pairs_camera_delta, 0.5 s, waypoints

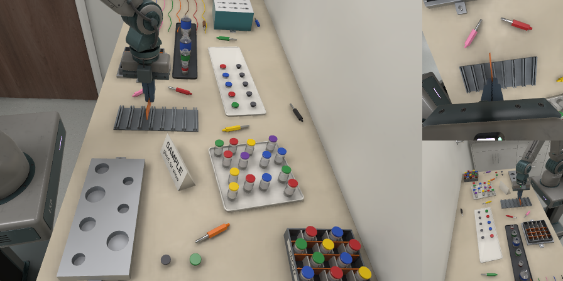R -164 -117 809, -7 68 73, 100 5 5, 1. Camera 587, 7 -69 -72

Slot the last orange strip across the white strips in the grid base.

position x=-23 y=-73 z=+52 rotation rx=-0.7 ry=+27.4 rz=+26.2 grip=-1
